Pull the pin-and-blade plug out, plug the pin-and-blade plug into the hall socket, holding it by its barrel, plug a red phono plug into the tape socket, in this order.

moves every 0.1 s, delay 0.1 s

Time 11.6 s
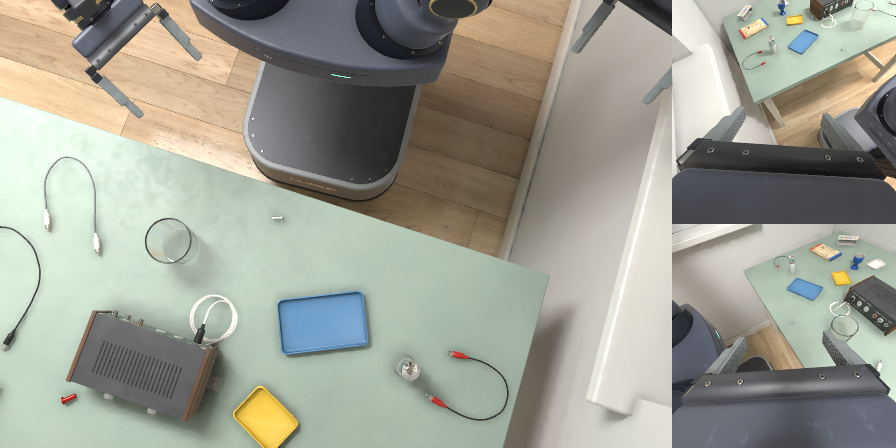C582 R440706332560558445431503428110e426615413 L598694332458568440432520570110e557611368

hold
B504497500
B514489500
B527479500
B537471499
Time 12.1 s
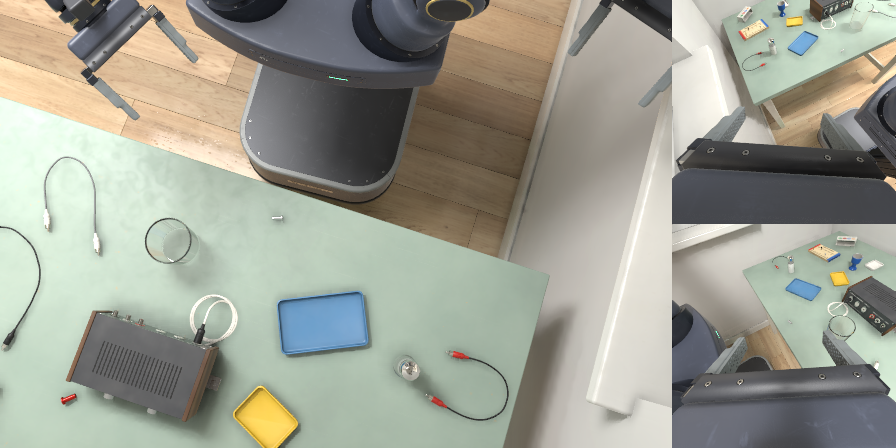C582 R435706328560558445431503428110e420615408 L593694328458567440432520570110e552611364

B541468499
B537470500
B530475500
L502500502 B518485500
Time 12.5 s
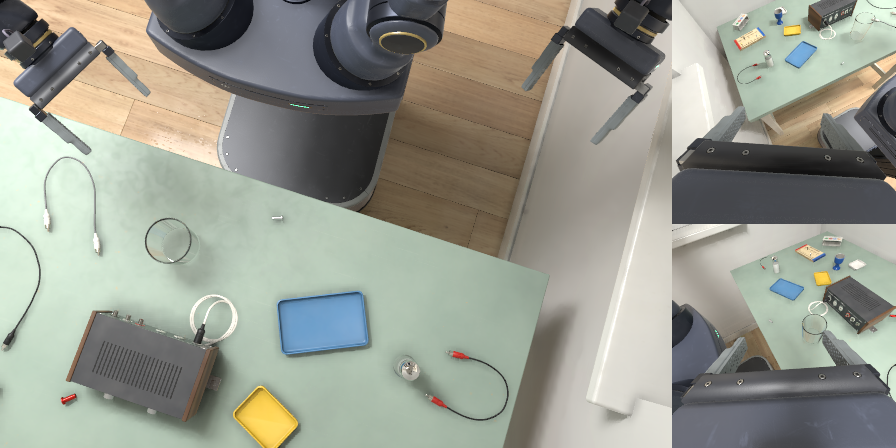C582 R418706316560558445431504428110e404615397 L576694315458568440432520571110e536611352

hold
hold
hold
R499500500
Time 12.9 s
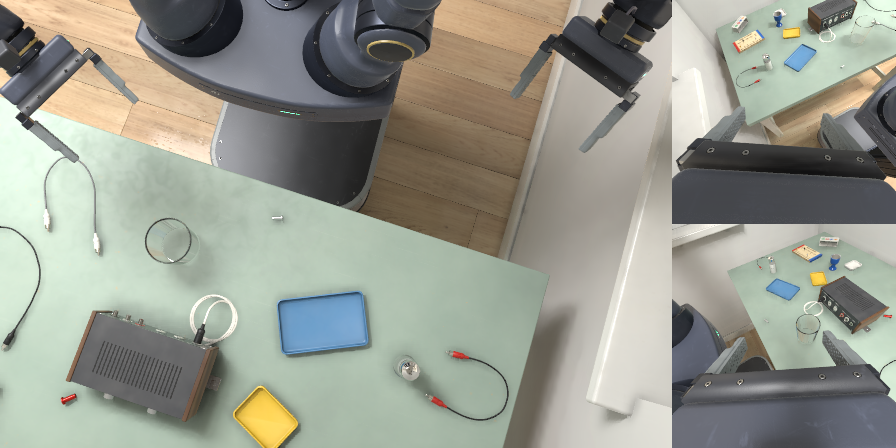C582 R417706315560558445431503428110e403615396 L575694315458568440432520570110e534611351

hold
hold
hold
R502502496501501501500
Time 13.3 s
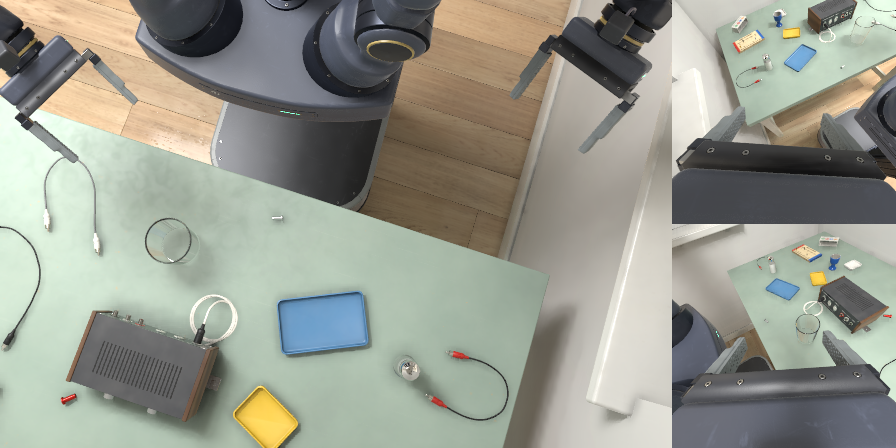C582 R417706315560558445431503428110e403615396 L575694315458568440432520571110e534611351

R505504491502503502490
R509509481503507503500
R513512473504510504479
R517517463506513505500
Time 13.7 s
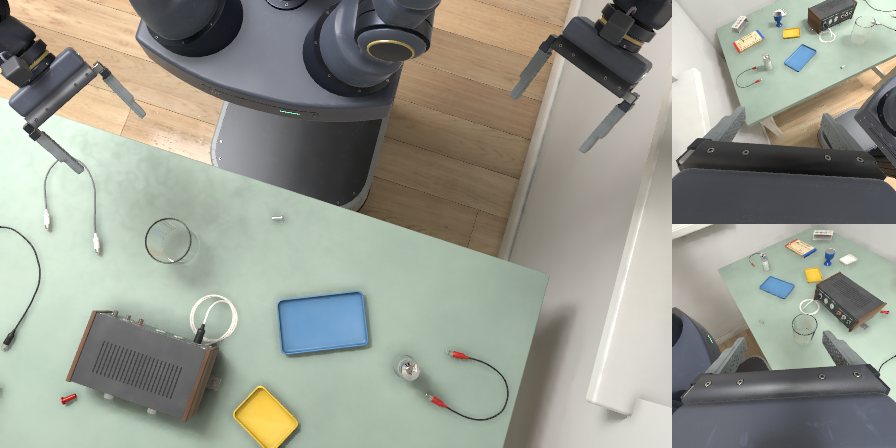C582 R420710308553563443425504434097e400615392 L575694315458568440432520571110e534611351

R520519457507515507481
R519519459507514507500
R517517463506513506500
R517516464505514505491
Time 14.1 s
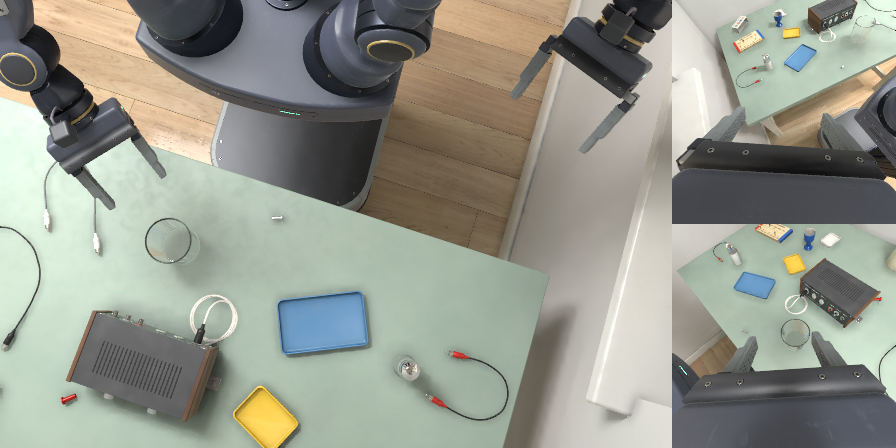C582 R427717293538572442415502448078e394616381 L575694314458568440432520571110e534611351

R519517461503516504500
R519517460501518503491e514508444
R518517460500520501500e516512443
R518516461498520500492e517515446
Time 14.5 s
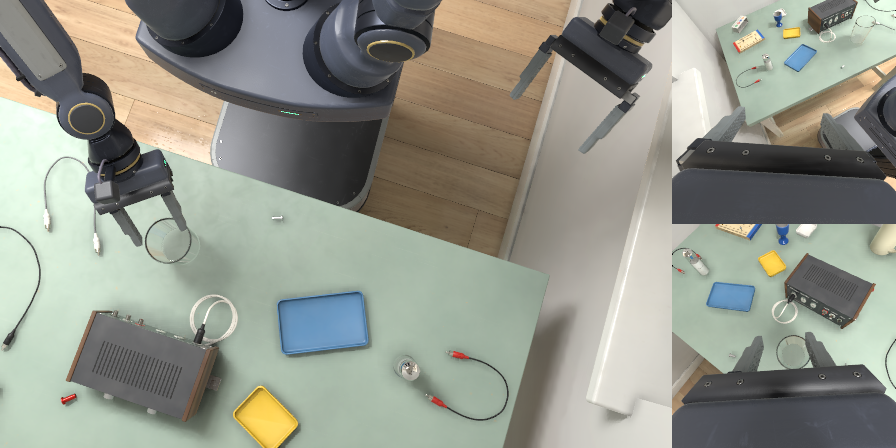C582 R436725275518576437404500473060e397620353 L575694314458568440432520570110e534611351

R516517464498520500500e518519448
R515517466497520500494e522520452
R513517470497520500500
R510520472498519500494
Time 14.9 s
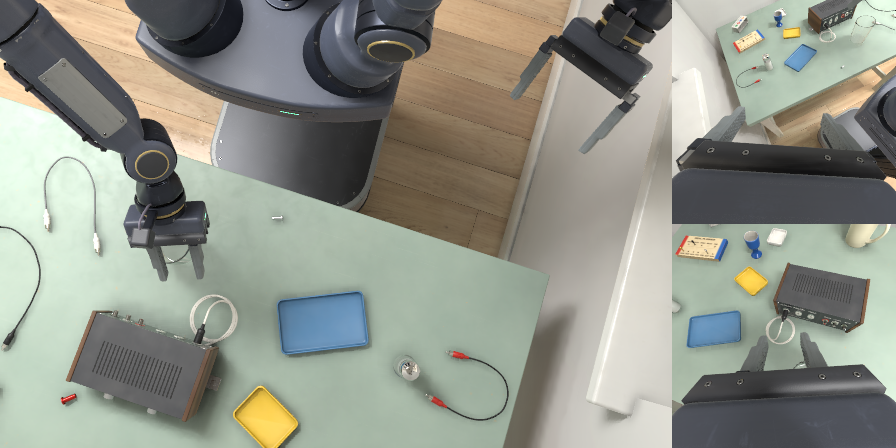C582 R442733260499574433400500501046e406628333 L575694314458568440432520571110e534611351

R508527469498518500500
R504531469498516500496
R501533474498513500500
R499528481498510500500
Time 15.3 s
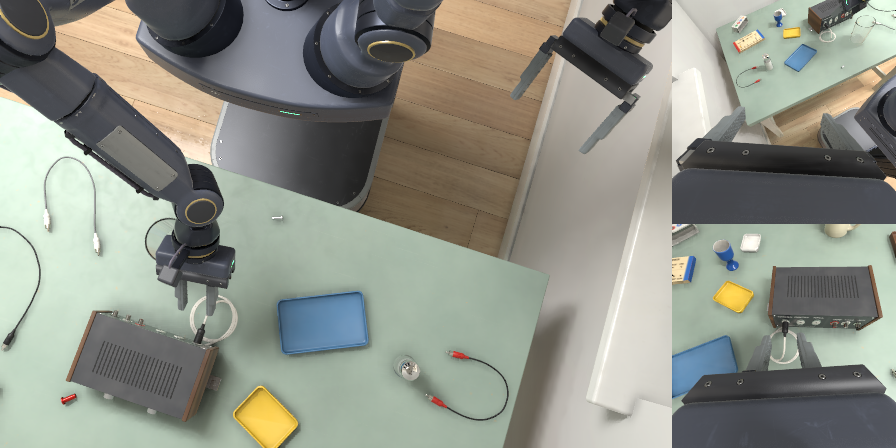C582 R444745248483573433403500524036e416641317 L575694314458568440432520571110e534611351

R498519489499507500500
R498510495499504500500
R498504498
hold
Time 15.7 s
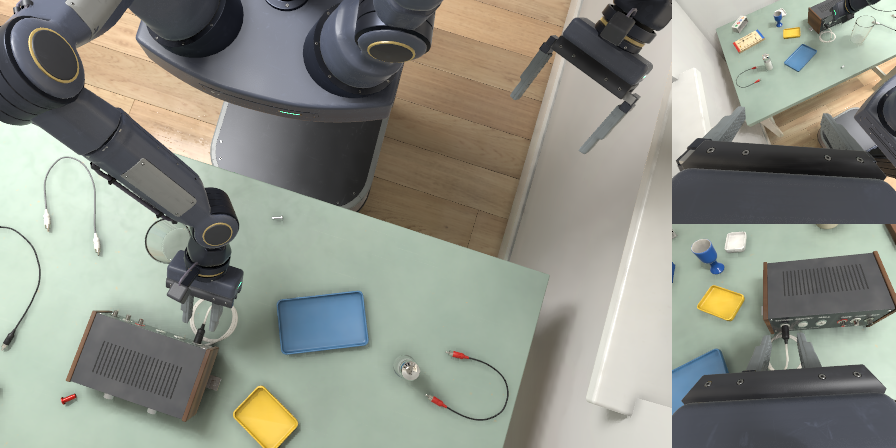C582 R444751244479572434405500531036e418646313 L575694314458568440432520571110e534611351

hold
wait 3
R499499502500501500500
hold
hold
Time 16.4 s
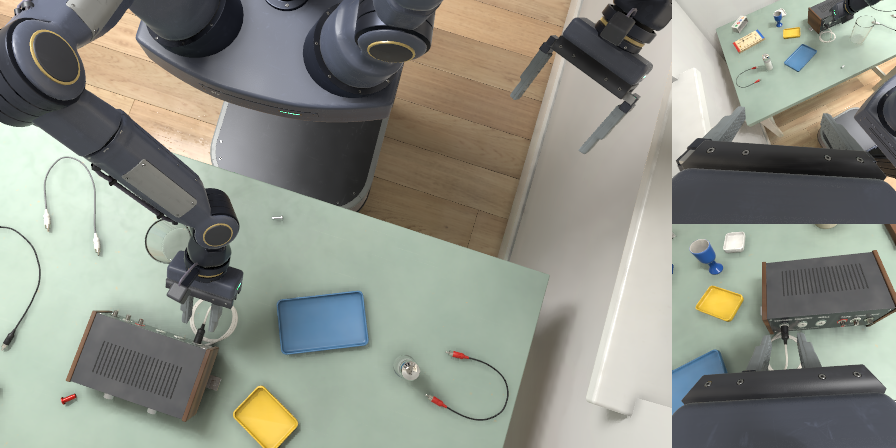C582 R443751244478572434405500531036e419647312 L575694314458568440432520571110e534611351

hold
R499501500501500499500
R499503499504500499497
R497507497508500498500
R497510495511500496500
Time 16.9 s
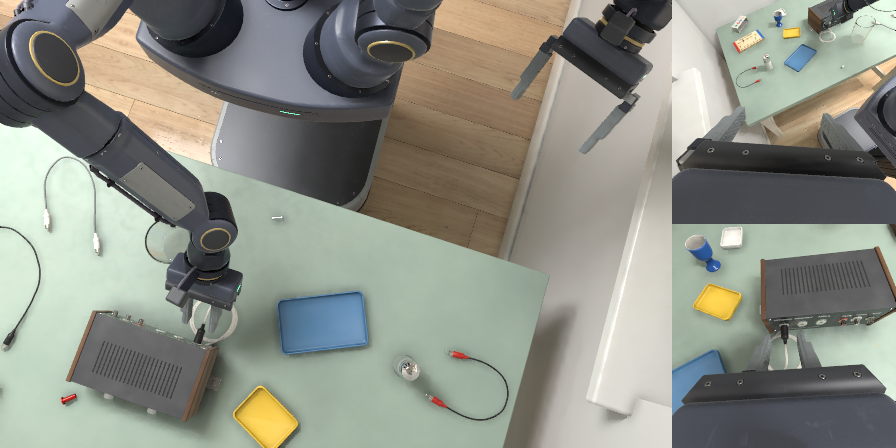C582 R443753244479576438405499531035e418647312 L575694314458568440432520571110e534611351

R496514493514500495495
R496515492515500495495
R497514493515500495500
R497512495513500495500
